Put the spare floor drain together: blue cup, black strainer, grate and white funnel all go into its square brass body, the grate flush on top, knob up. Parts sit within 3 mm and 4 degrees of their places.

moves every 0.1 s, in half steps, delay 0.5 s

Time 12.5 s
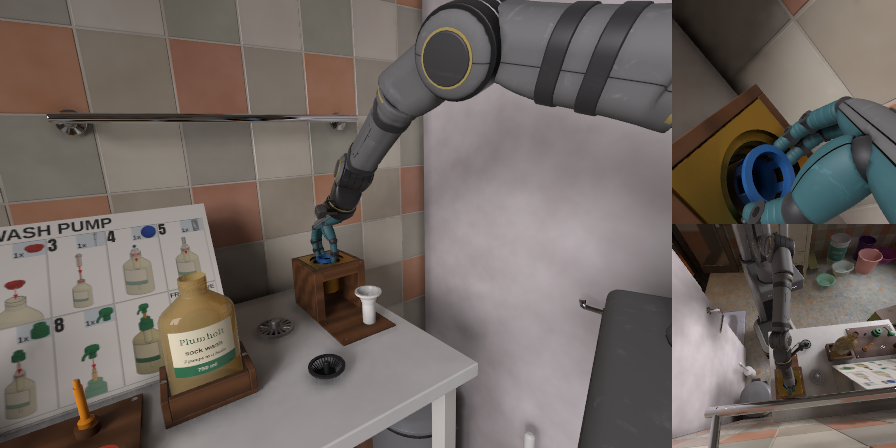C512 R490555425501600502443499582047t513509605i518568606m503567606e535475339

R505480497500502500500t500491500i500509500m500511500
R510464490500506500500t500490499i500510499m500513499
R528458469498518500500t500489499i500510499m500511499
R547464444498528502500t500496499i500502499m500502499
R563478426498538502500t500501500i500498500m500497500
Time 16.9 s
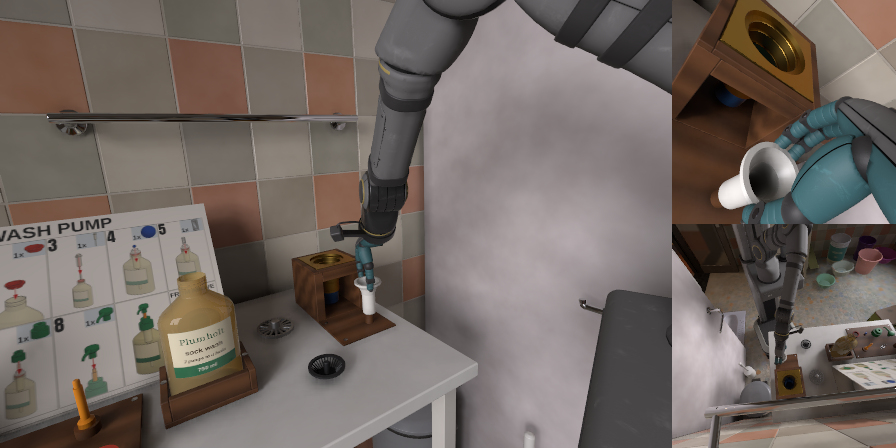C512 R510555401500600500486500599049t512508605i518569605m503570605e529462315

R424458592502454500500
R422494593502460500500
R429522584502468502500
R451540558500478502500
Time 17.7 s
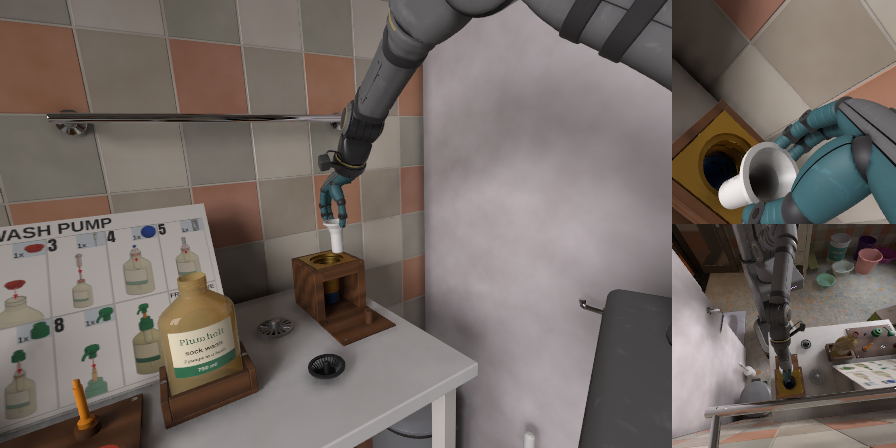C512 R494534420501600501448500586049t512508605i518569605m503570605e536463329

Rt502507500i499495500
hold
hold
R502516500499500504500
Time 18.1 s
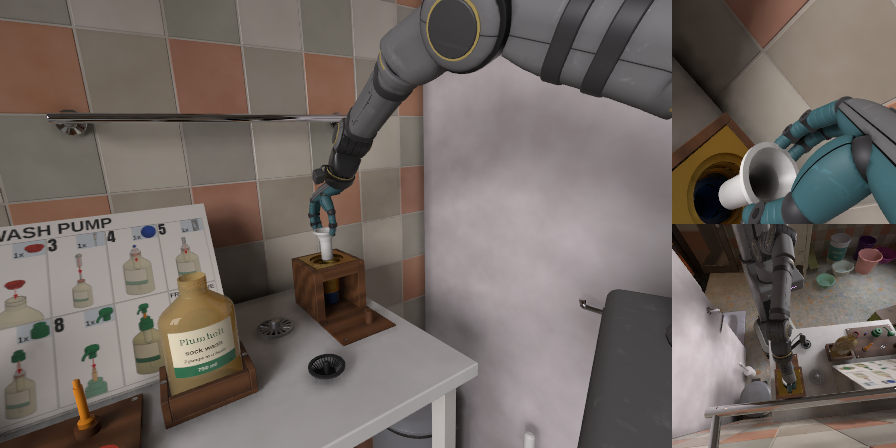C512 R490540424500600501443500582049t512508605i518569605m503570605e536470335

R502532500497500504500
R504548501497500504500t499507500
R502556500497500504500
R500554502
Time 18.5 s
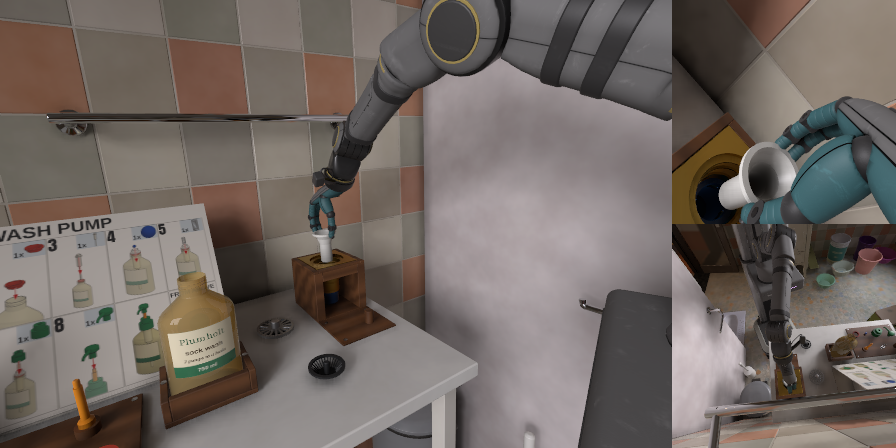C512 R490541424500600501443500582049t514508605i518569605m503570605e536470335

R500550500
R500540500
R500530500t500506500i500496500m500499500
Rt500502500i500499500
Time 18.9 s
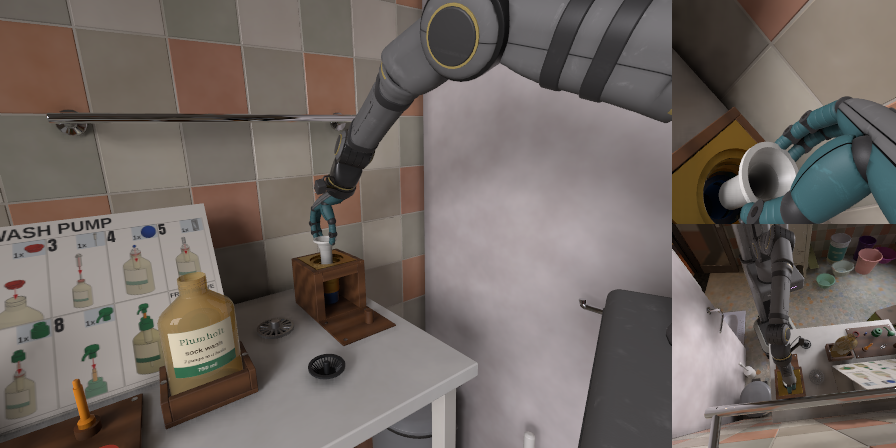C512 R490547424498600499443499582049t513508605i518569606m503570605e536472337

Rt500499500i500501500m500501500
R500500500t500499500i500501500m500501500
Rt500498500i500502500m500502500
Rt500497500i500503500m500503500
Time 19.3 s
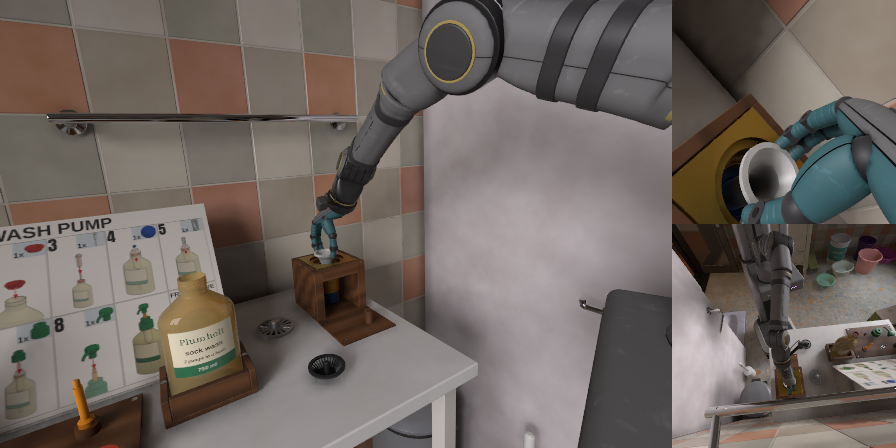C512 R490554424498600499443499582049t513508605i518569606m503570605e536474339

Rt500495500i500506500m500506500
hold
hold
R500482490t500500499i500499500m500497500
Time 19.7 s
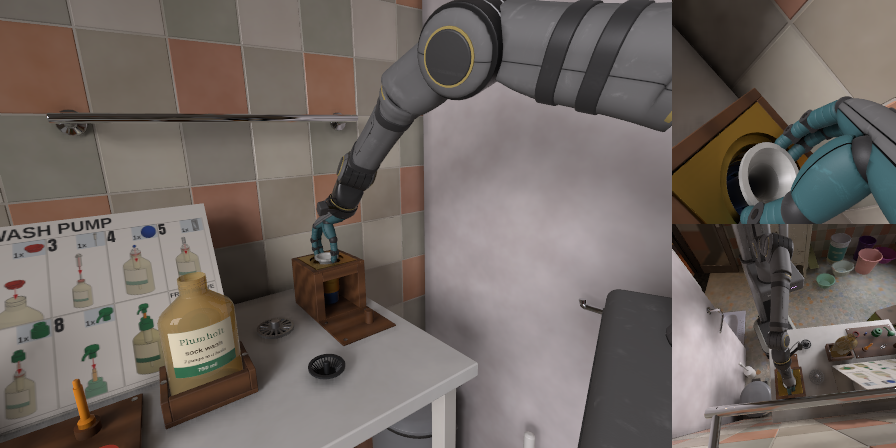C512 R490555424497600499443499582052t513506605i518571606m503571605e536475339

R494466477500498498500t500506500i500492500m500491500e493472474
R486458443500494498500t500510500i500490500m500488500e494446454
R478464410502488498500t500511500i500490500m500488500e499432441
R475480381502484500500t500510500i500489500m500488500e510422437
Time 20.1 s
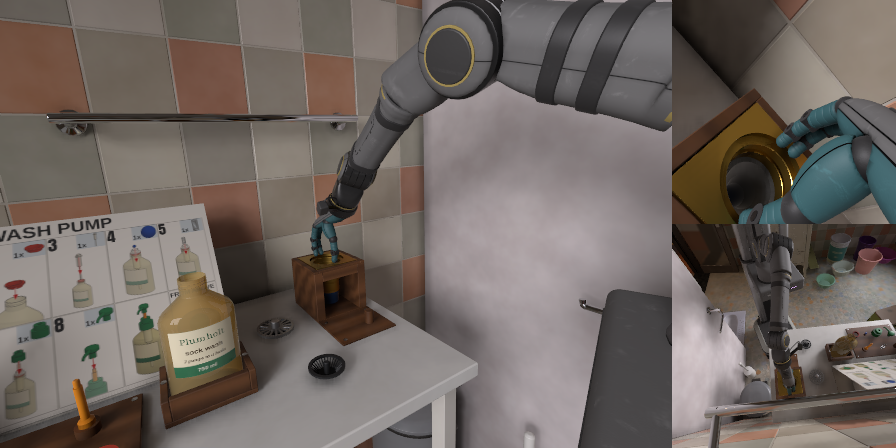C512 R490554424497600499443499582058t512505605i518576606m503575605e536475339

R478496368502482500500t500510500i500488500m500495500
R483514363500480500500t500509500i500493500m500494500
R491528362500478500500t500504500i500495500m500496500
R501542366500478500500t500501499i500497499m500498499
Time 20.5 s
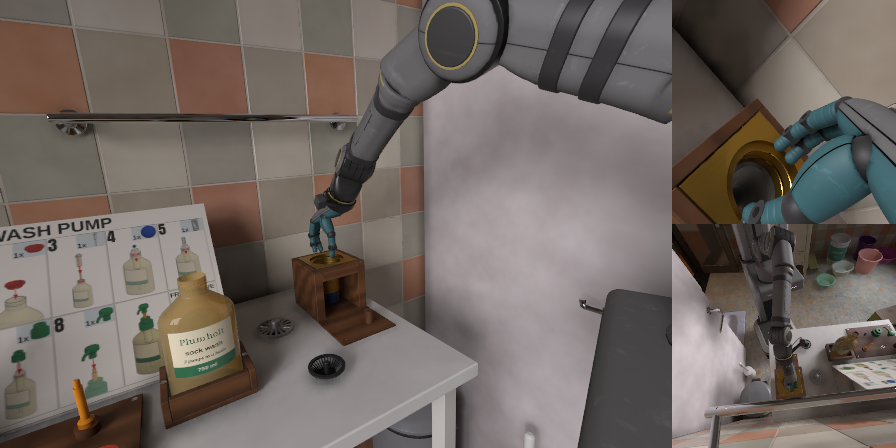C512 R488550418498600500441499581040t512513605i518566606m503564605e535469334

R510550370500478498500t500501500m500498500
R518556373502478498500t500503499i500497499e596486563
R521558378502478500500t501507498i500496499m500497499
R519560386502480502500t500501500i500501501m500499500
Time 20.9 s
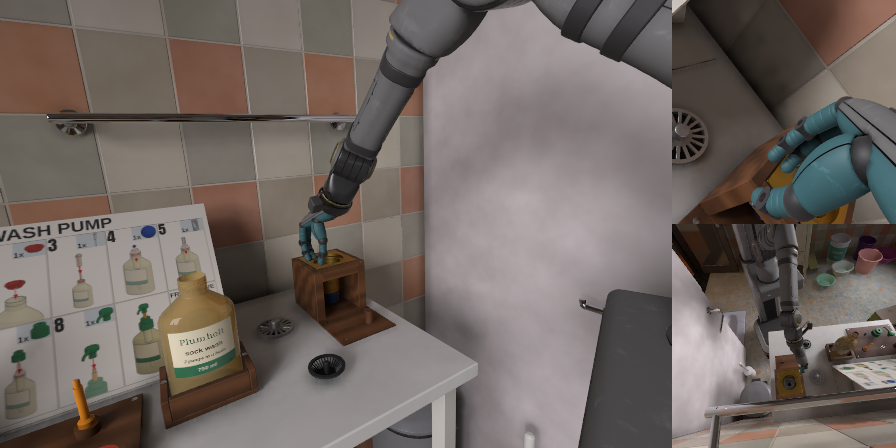C512 R485551395497600501432497574020t513523605i518555606m503555606e540457327

R515560399501482504500i500502501
R510560423
R508556449500492502500m500501500
R505540472
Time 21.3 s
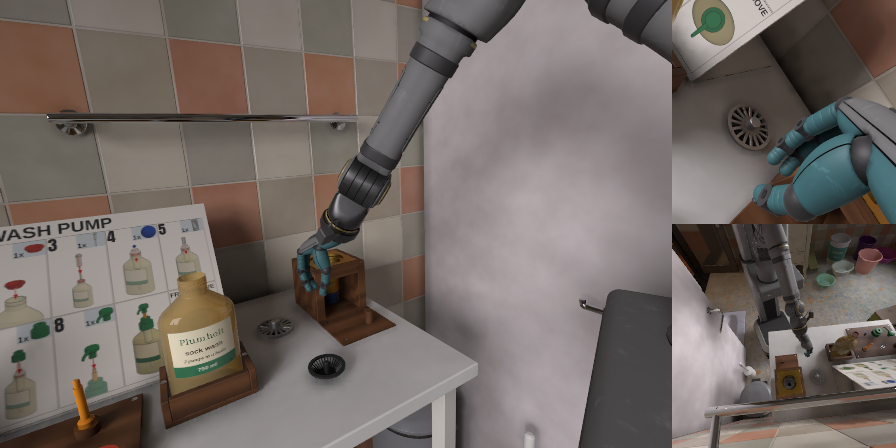C512 R488559378499600502426498567015t513525604i518552605m503554605e553454334

hold
hold
R500502498
hold
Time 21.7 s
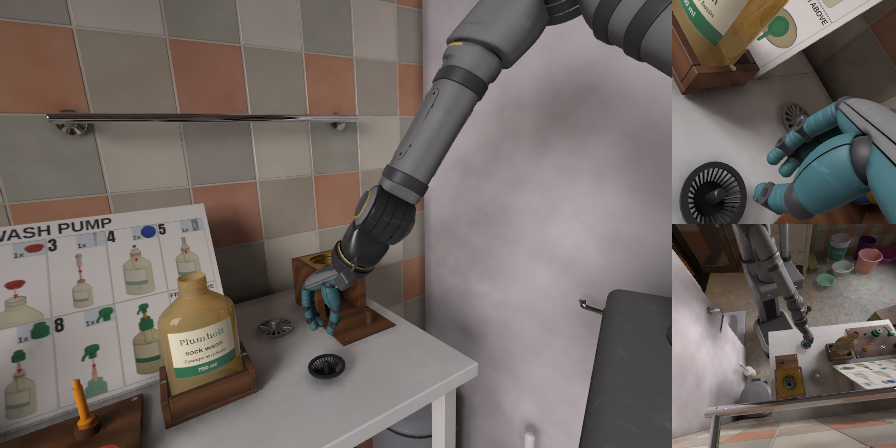C512 R490568365497600503421496561017t513524604i518554606m503553605e558459342

hold
hold
R500516502
R500532502
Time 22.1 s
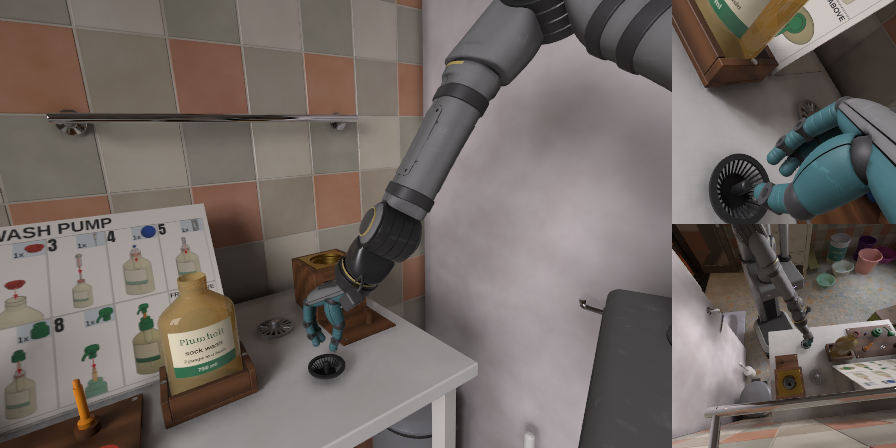C512 R490571363497600502420496560017t513524604i518554606m503554605e558461344

R500544502
R500544500t500503500i500496500m500497500
R500538500t500505500i500494500m500495500
R502530500t500505500i500494500e500530520
Rt500505500i500493500m500495500e503522515
Rt500505500i500493500m500495500
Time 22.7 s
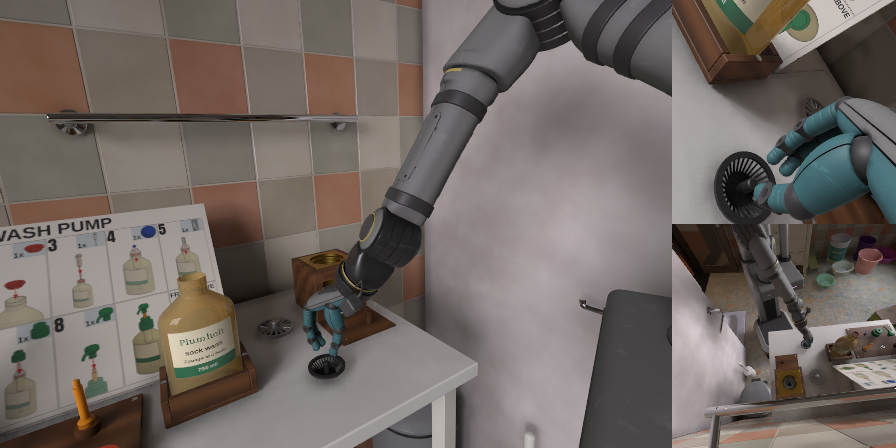C512 R490576363497600502420496560017t513524604i518554606m503554605e558464346

R500502502t500505500m500495500
Rt500501500m500499500
Rt500506498i499495498m501499499
R500502500t501508497i499495498m501498498
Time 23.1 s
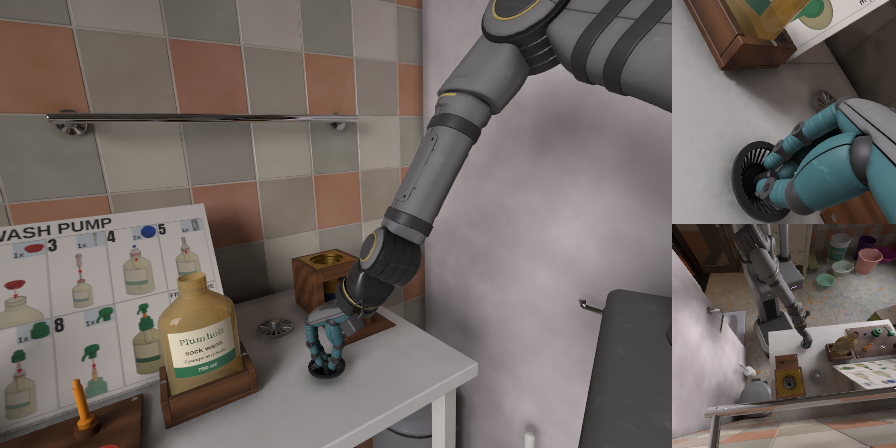C512 R490580363497600502420496560007t513529605i518548606m503549605e557469349

Rt501509497m500496498
Rt501507498i500495499
Rt500506498i500496499m500496499
hold
R499486504
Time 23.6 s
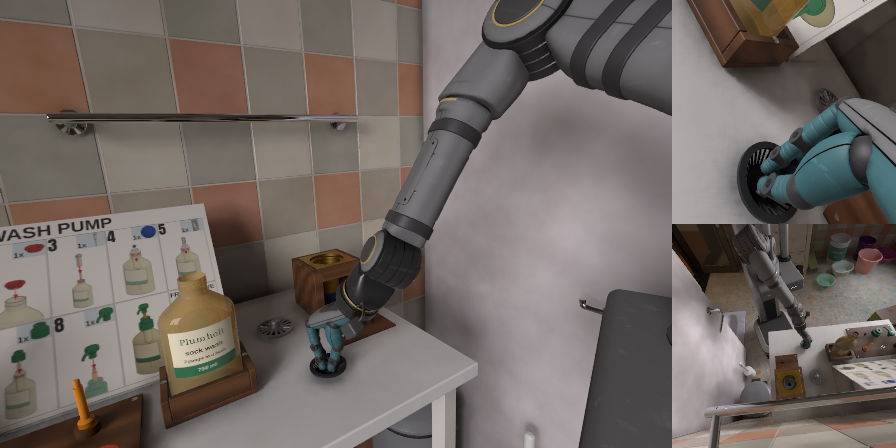C512 R490581363497600502420496560002t513531605i518543606m504547605e557469350

R500464508
R499434526500504500500
R501408551500508500500
R500396575500514500500
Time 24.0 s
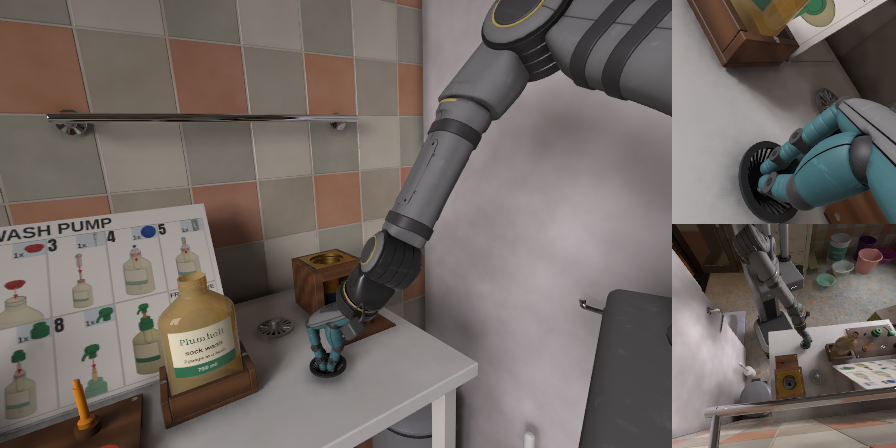C512 R490581363497600502420496560001t513531604i518542605m503547606e557469350

R500392596500518500500t501507498
R500398608500520500500m501495498
R499406614500520500500
R496414619502520502500t500507498
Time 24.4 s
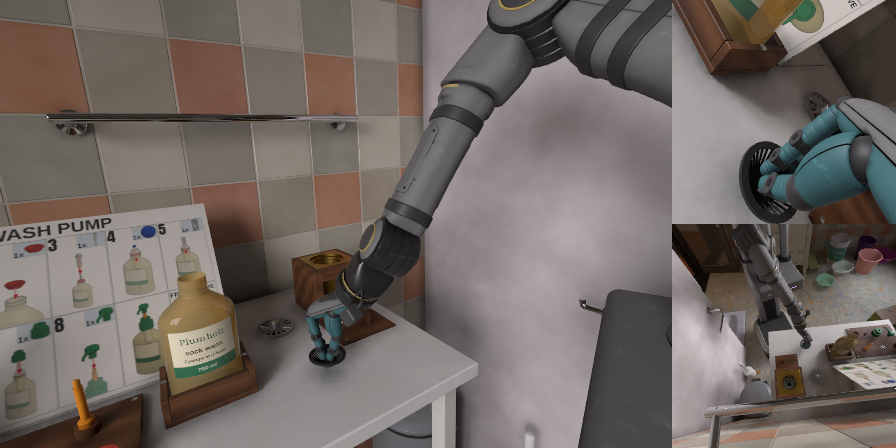C512 R490573366497600502421496561000t513531604i518542605m503547606e558463346

R495420627502522502500t500508498
R495430637504522503500
R497448646504522501500
R499468648504520499500
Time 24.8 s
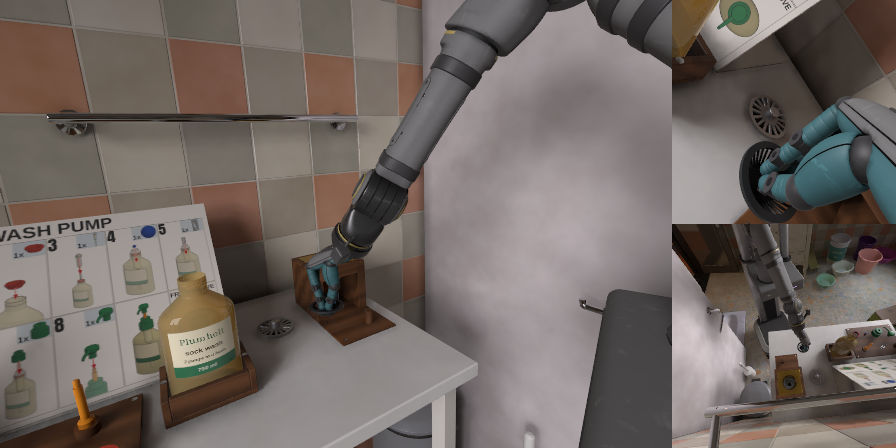C512 R491558381498600502427497569000t513532604i518542605m504547606e555453335

R500494640502518498500
R502514622502514498500
R502534588
R504540554502506500500
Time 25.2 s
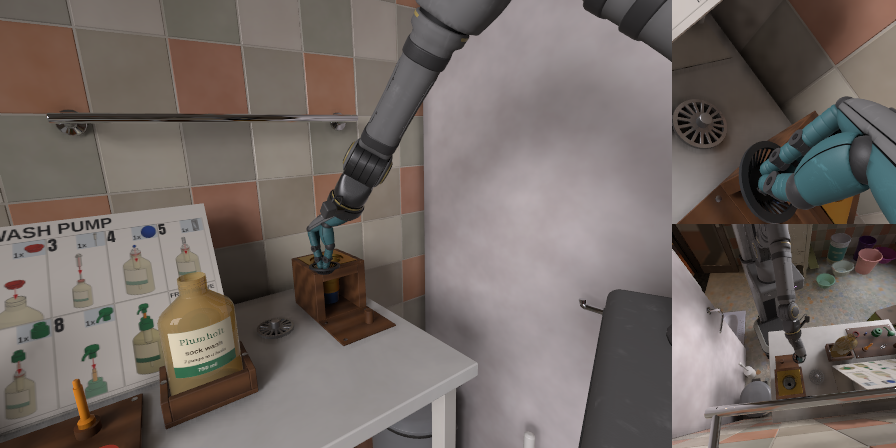C512 R490548401497600502436496576000t513532605i518542605m504547606e542456327

R505532527
hold
hold
hold
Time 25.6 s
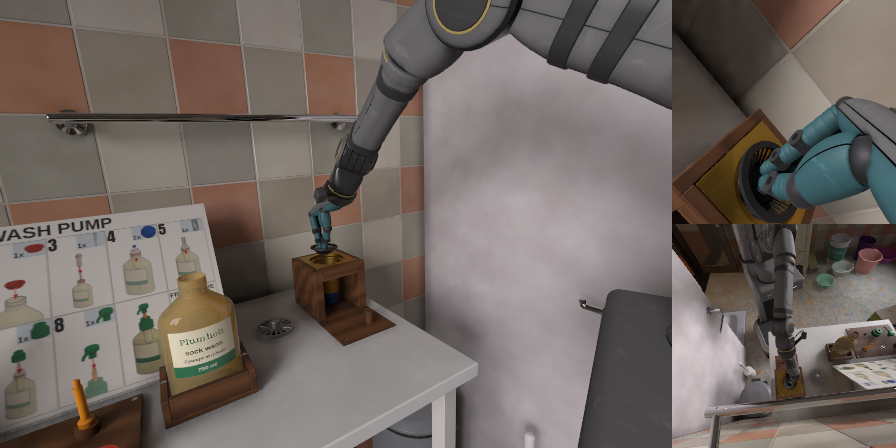C512 R489548420498600503442496581000t513532605i518542605m504547606e535468334

hold
hold
R502512500505500497500
R500524498509500494500
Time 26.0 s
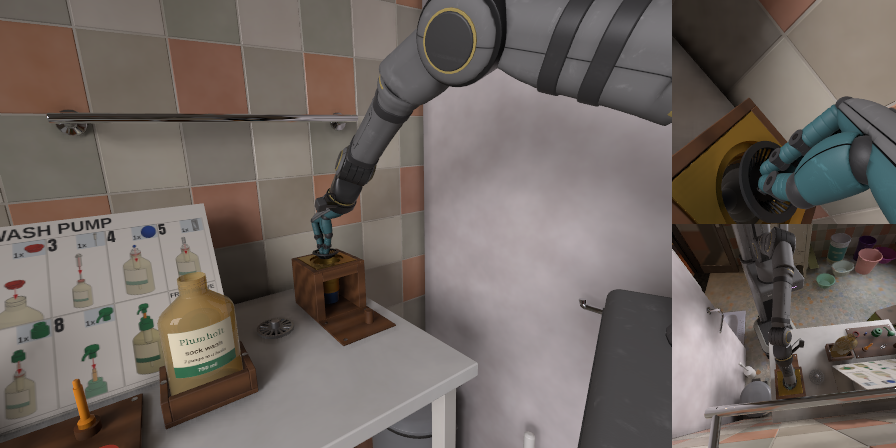C512 R489552424498600504443495582000t513532605i518542605m504547606e535472337

R500534498509500494500
R500536498
R500532500
R502526500t500506498i500498499m500496498
Rt500502499i500499500m500499499
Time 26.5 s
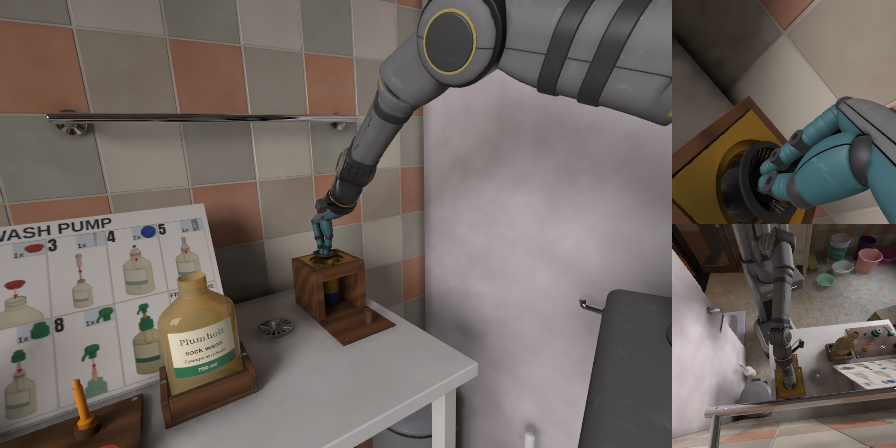C512 R490553424499600506443495582000t513532605i518542605m504547606e535473337

Rt500499500i500501500m500501500
Rt500499500i500503501m500501500
Rt500499500i500504501m500502500
Rt500498500i500505501m500502500
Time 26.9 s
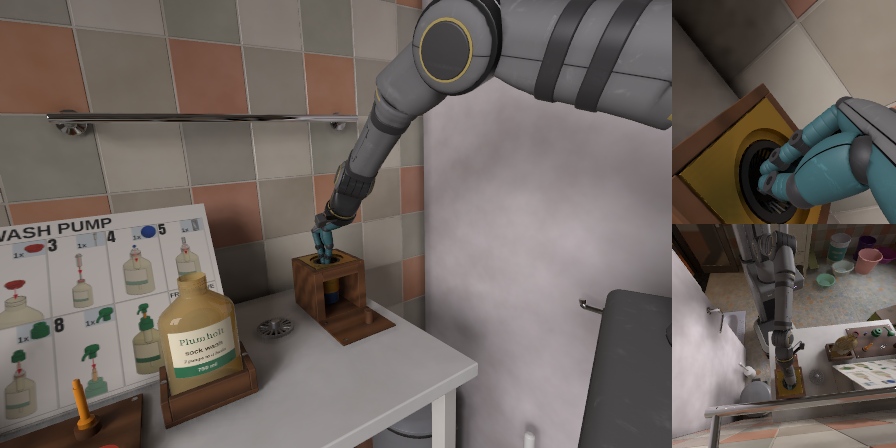C512 R490558424501600508443494582000t513532605i518541605m504547606e534475337

Rt500495500i500510501m500505500
Ri500514500m500505499
Rt500498499i500516498m500502499
Ri500509498
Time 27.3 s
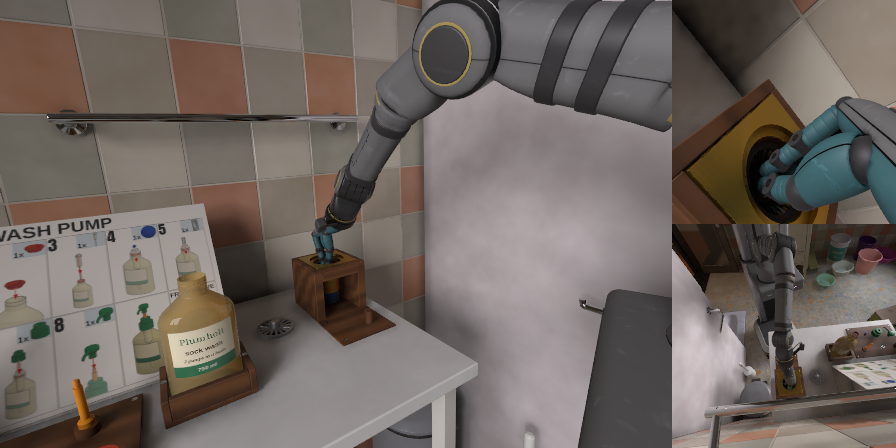C512 R490559424501600508443493582003t513530605i518542605m504549606e534475338

R500500500i500501500m500499500
Ri500497501m500499500
hold
Rt500500501
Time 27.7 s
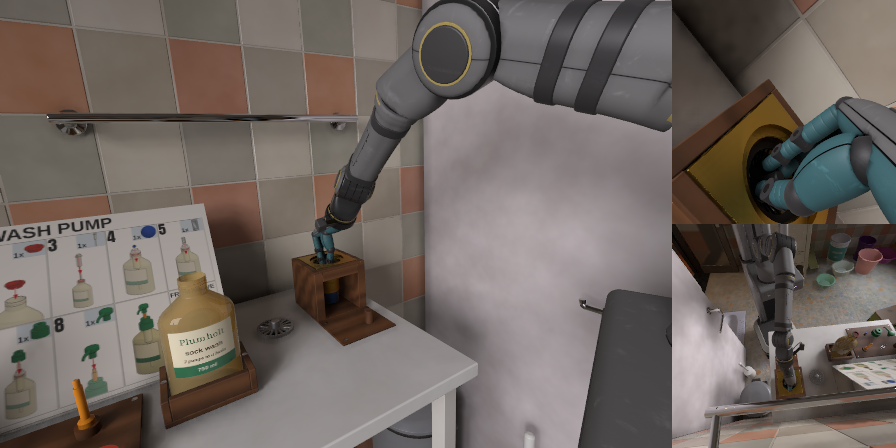C512 R490559424501600508443493582014t513526605i518552606m503554605e534475338

hold
hold
hold
hold
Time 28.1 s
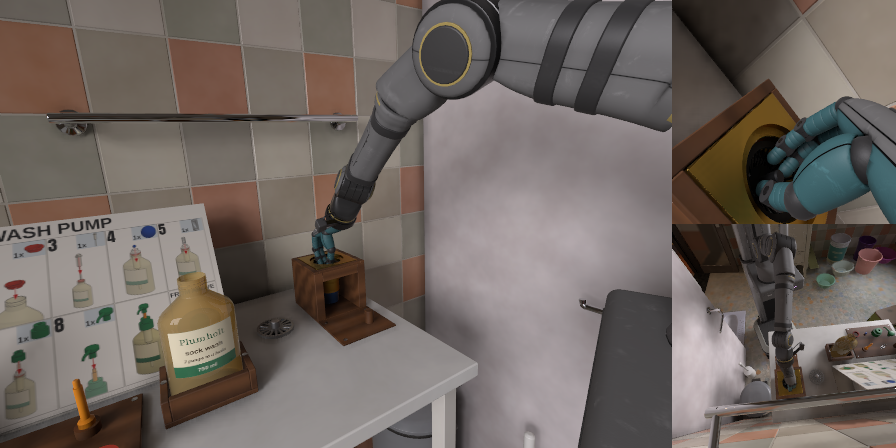C512 R490559424501600508443493582014t513526605i518553605m504553605e534475338

R500476500
R496456497t500497500i500502500m500502500
R474448477498496502500t500492500i500508500m500507500
R448460454496490501500t500492500m500508500
R421490432494484501500
R407518420494480501500
R402542417494478499500
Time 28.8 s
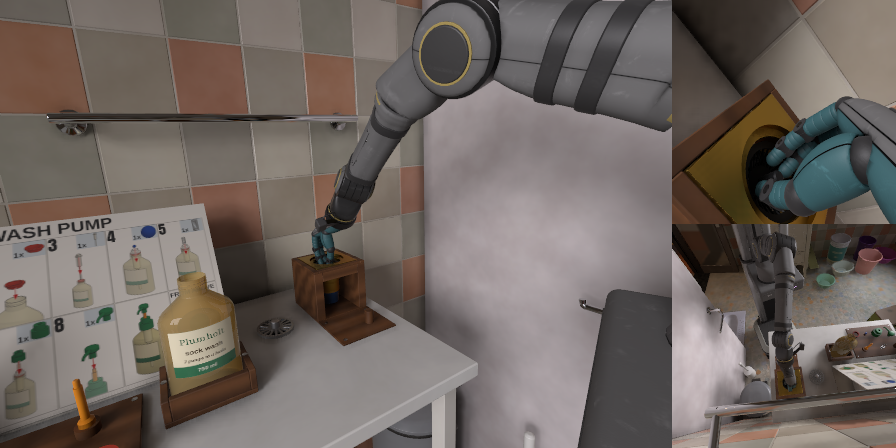C512 R490557424501600508443493582014t513526605i518553605m504553605e534474337

R406560417494478499500
R416574425494478499500t501499500
R428580438494482501500
R451574458496486501500
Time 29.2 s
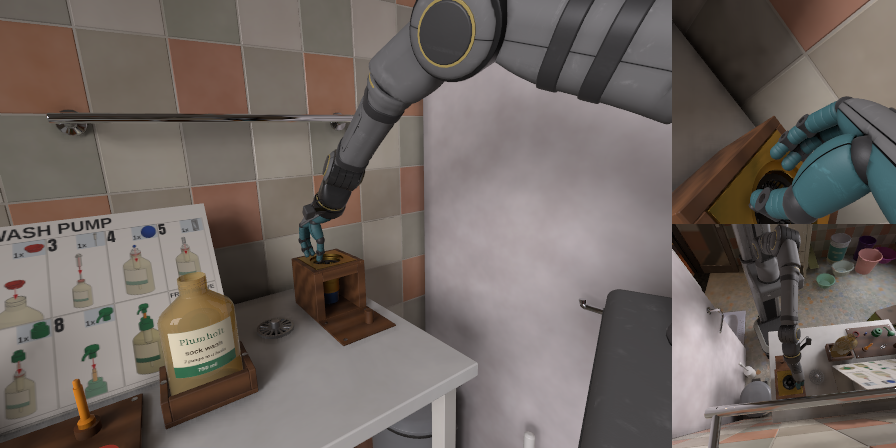C512 R480553415499600506438495578029t513519605i518560605m503561605e531472332

R470566474
R486544487498494502500
R495524495
hold
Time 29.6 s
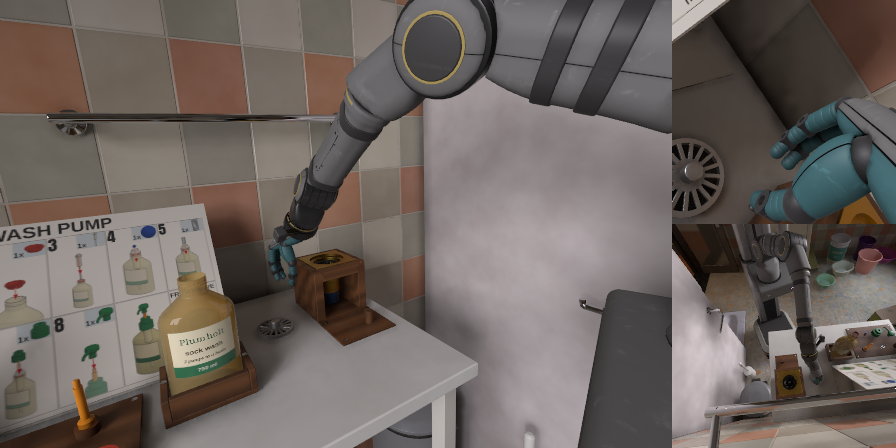C512 R466563403500600503429498571030t513518605i518560605m503561605e527478330

hold
hold
R500516502
R500532502500502500500
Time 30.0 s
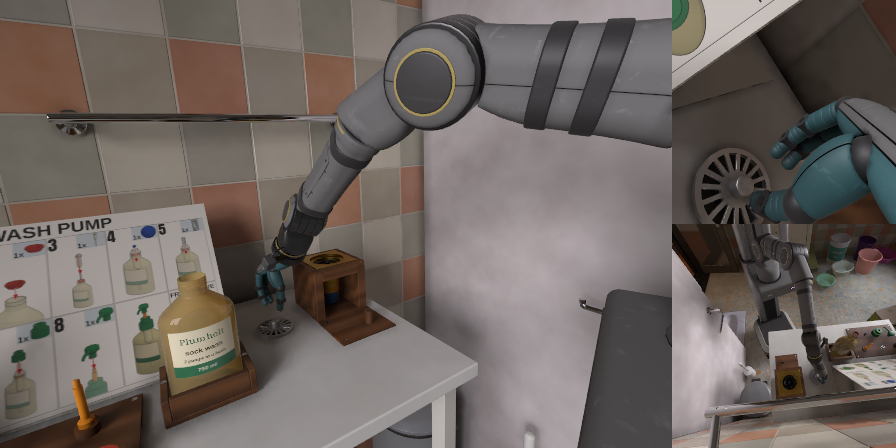C512 R462572400499600501426499568030t513518605i518560605m503561605e526483332

R500544500
R502544500t500503500i500497500m500497500
R502538500t500509500i500491500m500491500
R502528502t500512500i500488500m500488500
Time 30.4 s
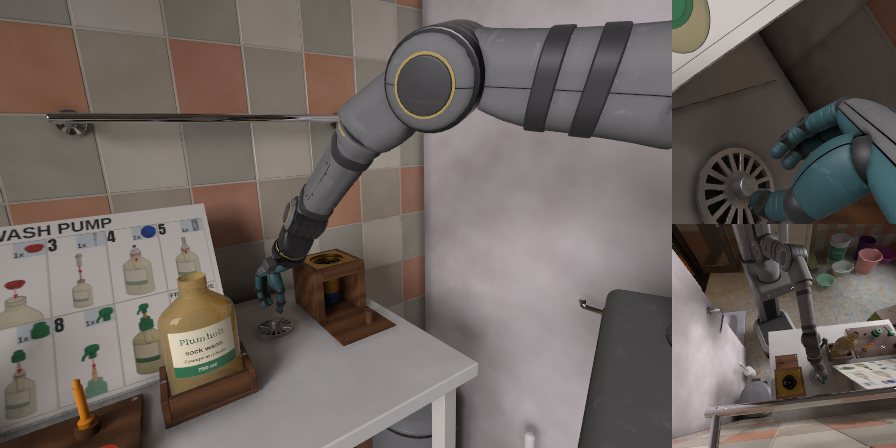C512 R462572400499600501426498567030t513518605i518560605m503561605e526484332

R502518500t500505499i500497499m500499499
Rt500501500i500497500m500498500
Rt500501500m500499500
R500502500t501506499i500494499m500496500
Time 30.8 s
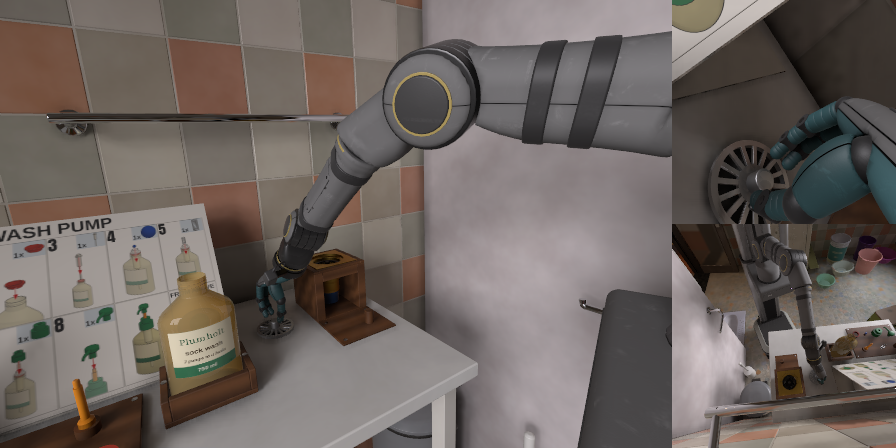C512 R462579400499600501427499568024t513521605i518557606m503558606e525489333

Rt501511497i500491498m500495499
Rt501512496i499491497m500496498
Rt501512496m500496498
hold
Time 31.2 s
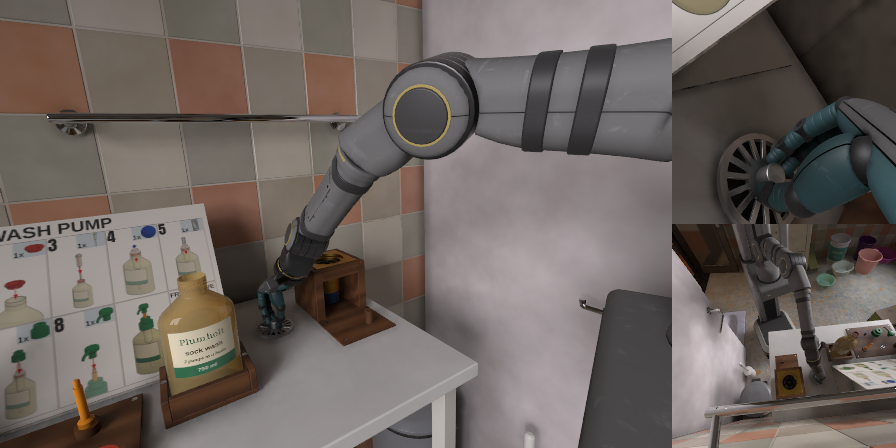C512 R462581400499600501427498568014t513526605i518552606m503552606e525490334

R502496502t501509497i500493498m500497499
R502474502
R502446502500502500500e495466481
R504406503500506502500
R507376505500510502500
R516356513500514502500
R526354523500516500500t501511497i499492497m501496499
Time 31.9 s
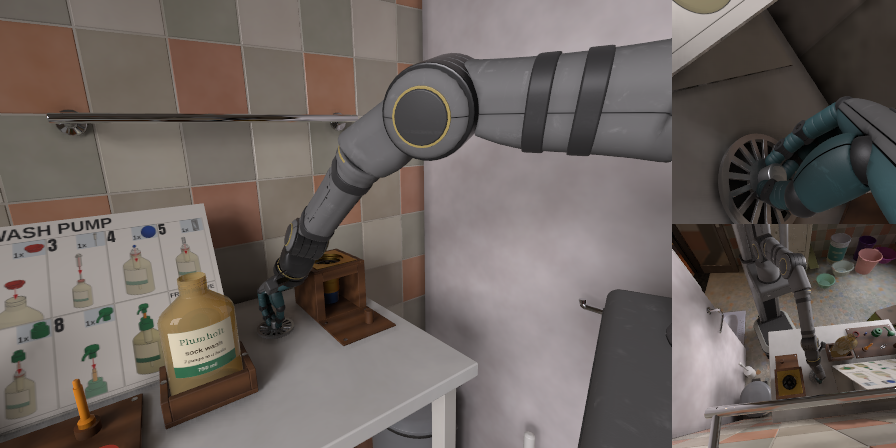C512 R462581400499600501427498568011t512527604i518550606m503551605e525490334

R549368542498518500500t502513497i499491497
R570390560498518498500t502513496
R591424578498518500500m500496498
R603456590500518500500
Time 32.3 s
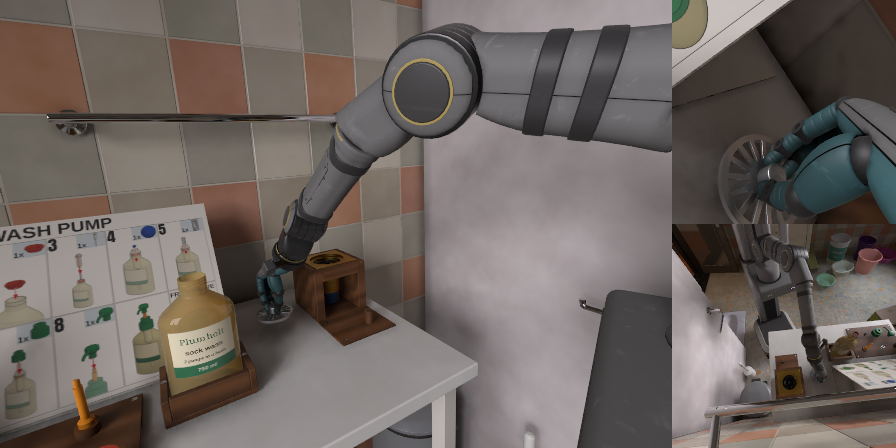C512 R463565401498600501429498571011t512527604i518550606m503551605e525480329

R607488593500516500500e534498545
R600510586500512500500e532510549
R575528565500508498500
R551534542500506500500
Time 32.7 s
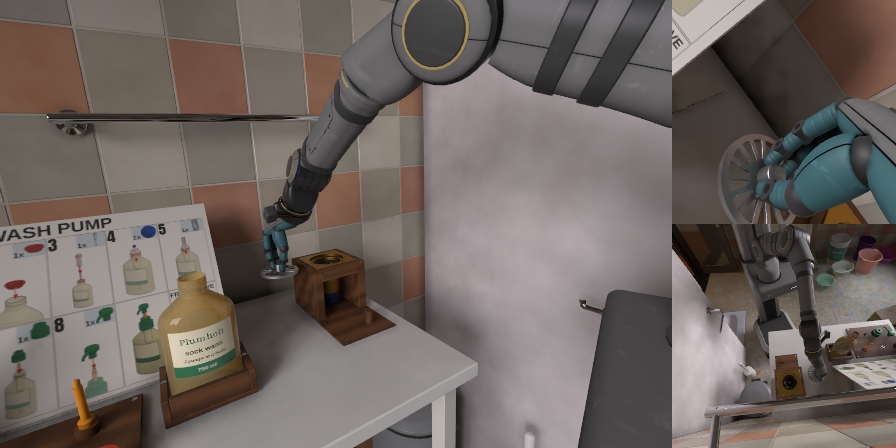C512 R470548407499600501435498576011t513527604i518550606m504551606e529471327

R527530521
hold
hold
hold
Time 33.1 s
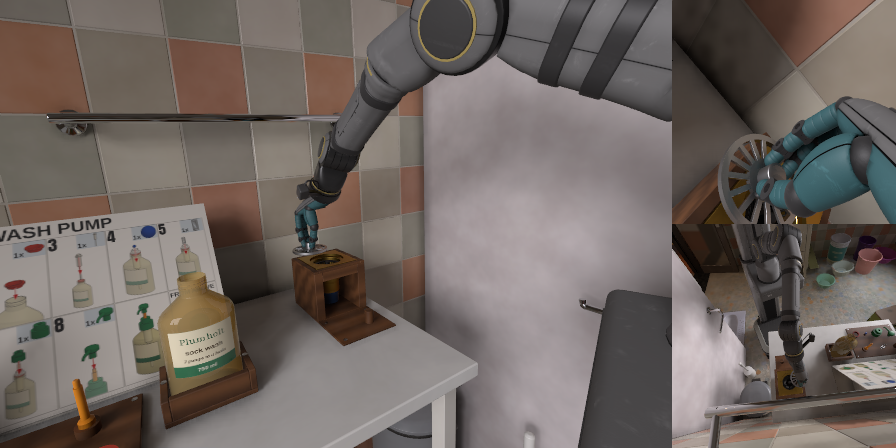C512 R485546420499600501442499581010t513527604i518550606m503550605e534471335

hold
R502504500504500501500
R502508498506500501500
R502512498508500501500
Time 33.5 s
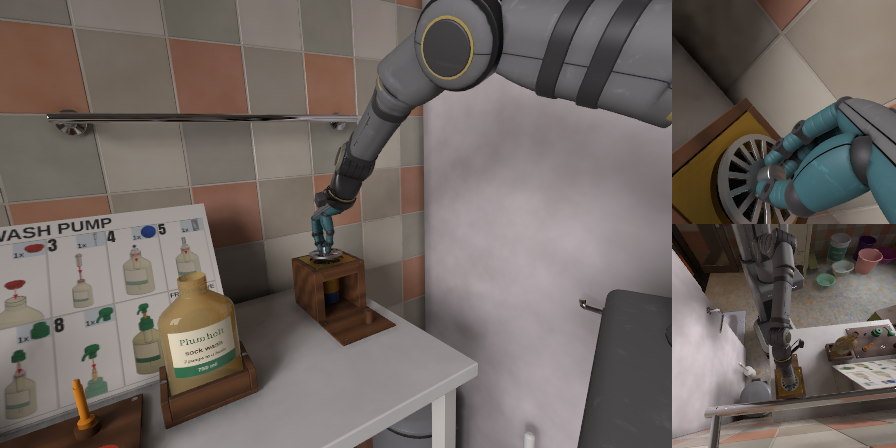C512 R490550424499600501443499582010t513527604i518550606m503550605e535473337

R500512498
R500512500
R500512500
hold
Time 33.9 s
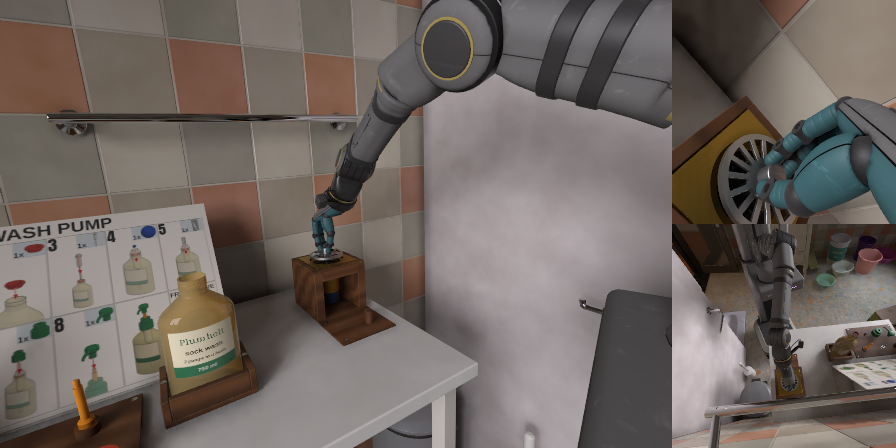C512 R490551424498600502443497582010t513527604i518550606m503550605e535473337

hold
R502502500
R502500500
hold
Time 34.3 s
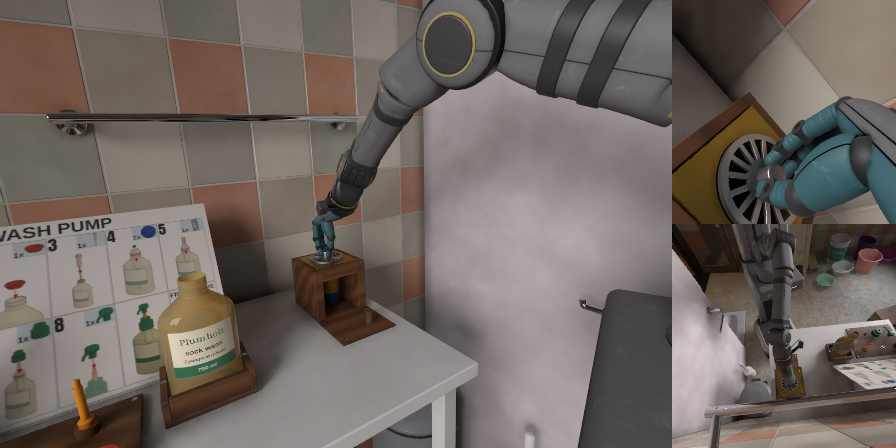C512 R490553424498600505443495582010t513527604i518550606m503550605e535473337

hold
Rt501506498i499495498m500498499
Rt500499500i500499500m500499500
Ri500501500m500501500
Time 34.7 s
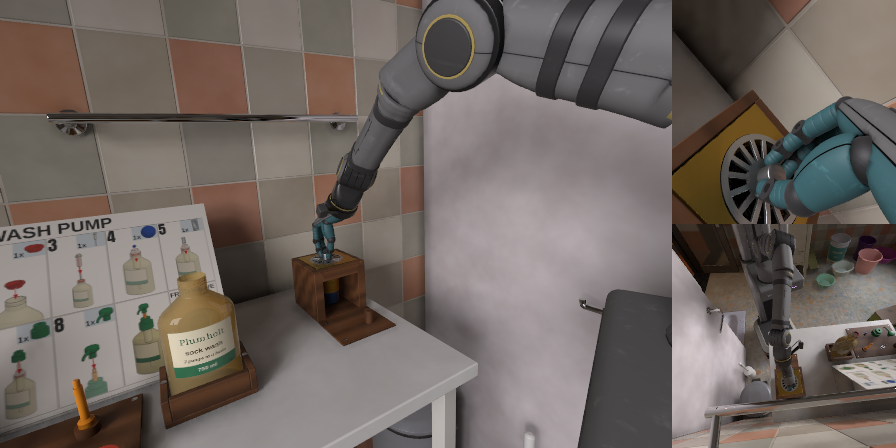C512 R490554424498600505443495582010t513528604i518550606m503550605e535473337

R500500500t500499500i500502500m500502500
Rt500499500i500502500m500503500
Rt500498500i500503500m500503500
Rt500495500i500506500m500505500
Rt500494500i500504500
hold
Rt500496500
R502484500t500493500i500504500m500504500
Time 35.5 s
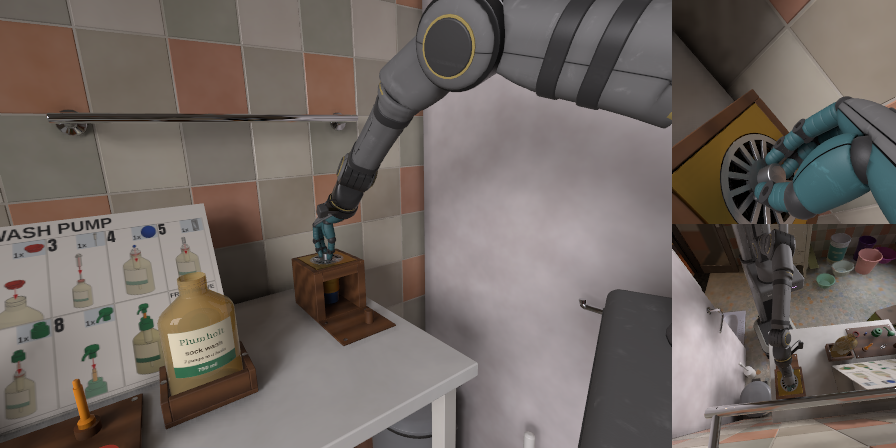C512 R490554424498600505443495582015t513525605i518553606m503553605e535473337

R502456498t501490500i500506500m500506500
R511426486t500493500
R525404464t500499500
R536406448t500502500i499501499
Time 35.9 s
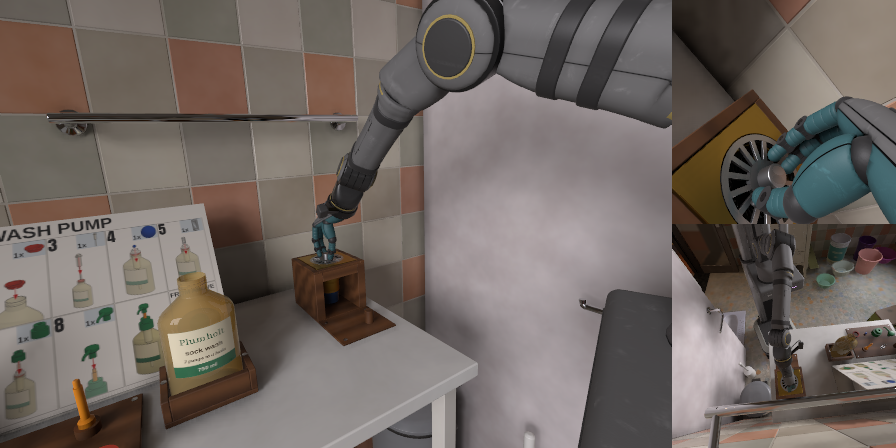C512 R490554424498600505443495582025t512520604i518557606m503557605e535473337

R542424441t500503500
R534450449
R522472468498500500500i500501500
R511488484
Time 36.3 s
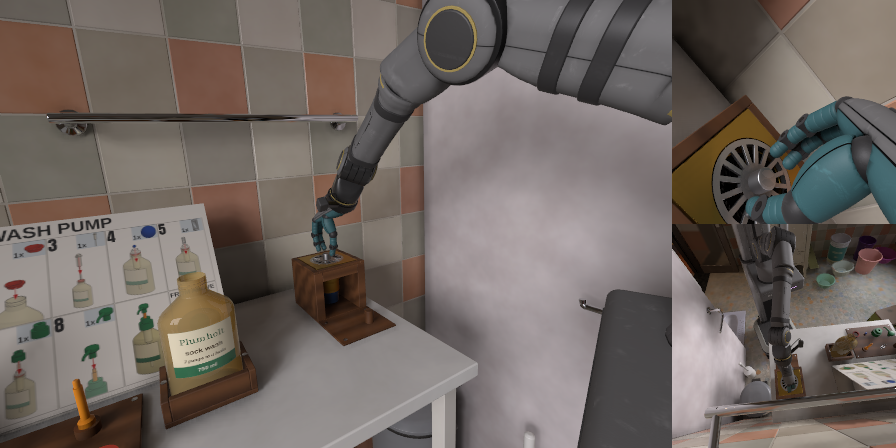C512 R491548423498600505443495582038t513512604i518563606m503563606e536468334

R505496495
hold
hold
hold
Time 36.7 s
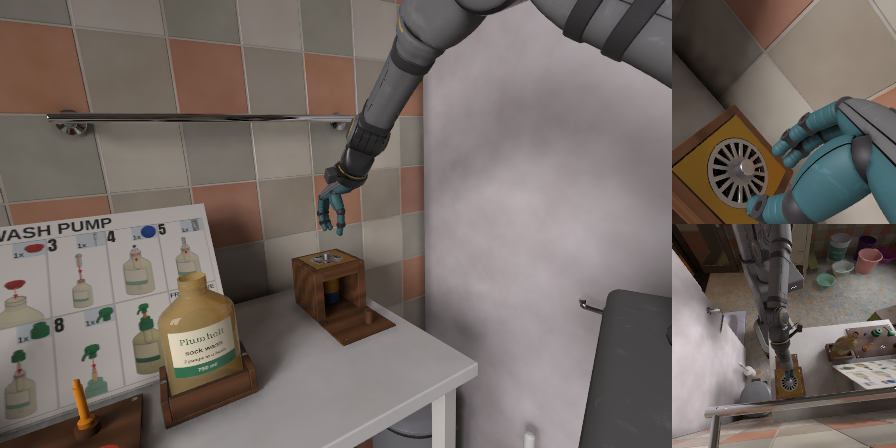C512 R496536415498600505443494582036t513515604i517563605m503563606e541457327

hold
hold
hold
hold
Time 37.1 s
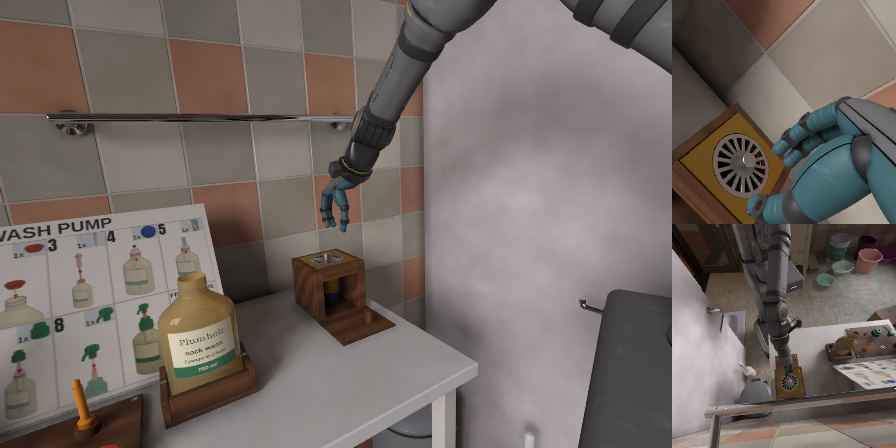C512 R497535414498600504443495582036t513515604i517564605m503563606e541456326

hold
hold
hold
hold
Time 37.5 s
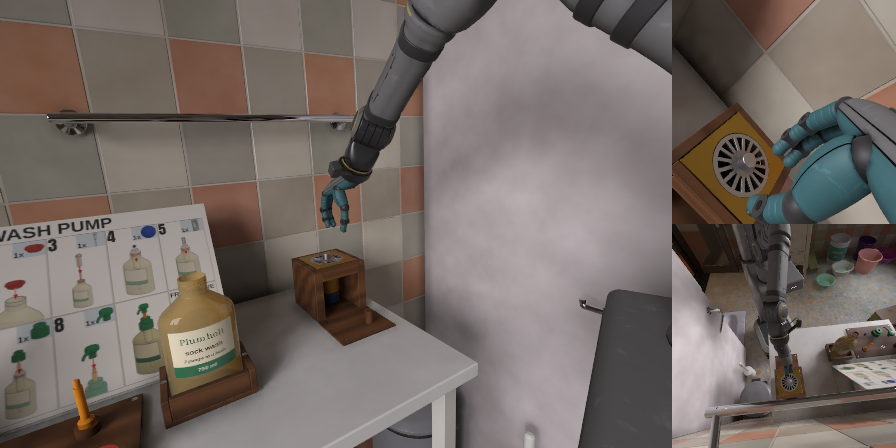C512 R497535414498600504443495582036t513515604i517564605m503563606e541456326

hold
